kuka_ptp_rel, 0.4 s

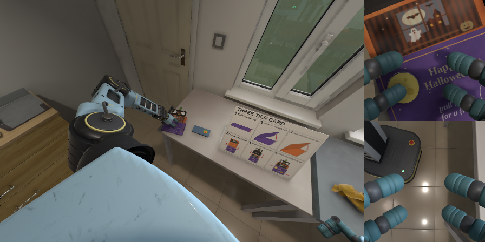R joints 21 78 -38 107 114 -75 -1, 360 -270 233, -17 60 -78, 96 28 0, 34, tips 19 -25 109, 19 25 109, -19 25 110, -19 -25 110. L joints 56 70 -112 75 -131 10 -33, 440 510 20, 46 7 -88, 16 -99 0, 37, tips 19 27 111, 19 -26 111, -19 -26 110, -19 27 111. Torso joints 831. Base. Head 46 52. Camera 104 54 745, 43 45 -79, 72 -69 0

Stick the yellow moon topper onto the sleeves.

R: PTP_REL {A1 -0.12, A2 0.17, A3 0.01, A4 0.08, A5 0.13, A6 0.13, A7 -0.13}
R: GRIP(33.4)
L: PTP_REL {A1 4.97, A2 4.58, A3 0.00, A4 7.87, A5 1.79, A6 5.52, A7 -3.31}
L: GRIP(37.0)
